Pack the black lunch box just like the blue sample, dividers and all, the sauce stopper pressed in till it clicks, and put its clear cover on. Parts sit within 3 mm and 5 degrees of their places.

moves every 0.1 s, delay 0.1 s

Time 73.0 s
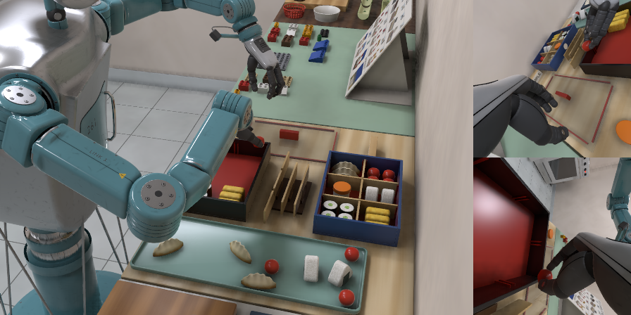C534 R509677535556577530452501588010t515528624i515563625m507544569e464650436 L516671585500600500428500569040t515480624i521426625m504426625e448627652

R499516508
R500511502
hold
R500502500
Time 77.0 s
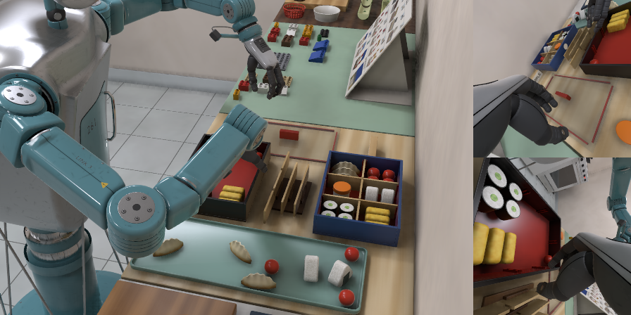C534 R510679508546585525452500588020t515523624i515571626m506544574e457647423 L516671585500600500428500569040t515480624i521426625m504426625e448627652

R505501439495501509500e486491481
R505500439495501508500e488490484
R505501439495501508500e490490487
R505501439495502509500
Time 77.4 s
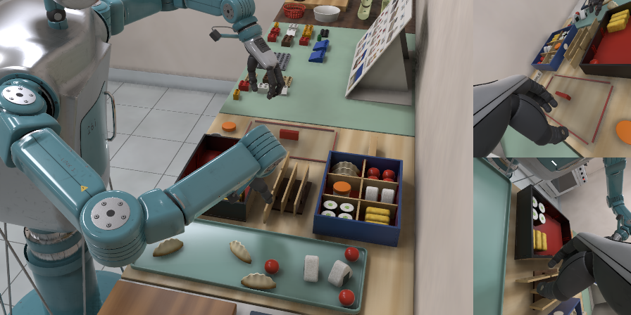C534 R511679481535592519453500588020t515523624i515571626m506544574e451643414 L516671585500600500428500569040t515480624i521426625m504426625e448627652

R504501443495501508500
R504500449496501507500
R503500458496501506500
R503501468497501505500
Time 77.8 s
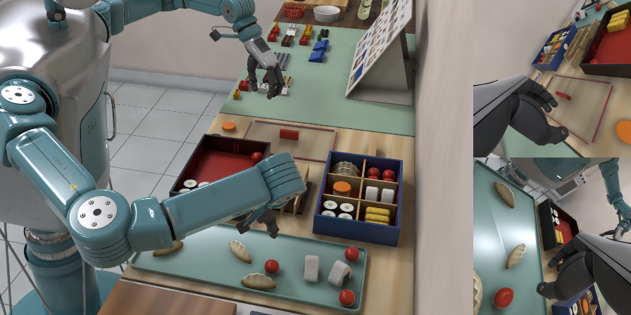C534 R512679456524596513454499589020t515523624i515571626m506544574e448640411 L516671585500600500428500569040t515480624i521426625m504426625e448627652

R502501479498501503500
R501500488498500502500
R501500494
hold
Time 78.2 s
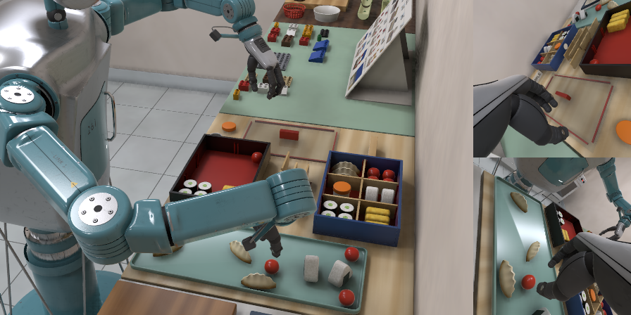C534 R513680446519598510455500589020t515523624i515571626m506544574e449638412 L516671585500600500428500569040t515480624i521426625m504426625e448627652

hold
hold
hold
R500508500
R500516500
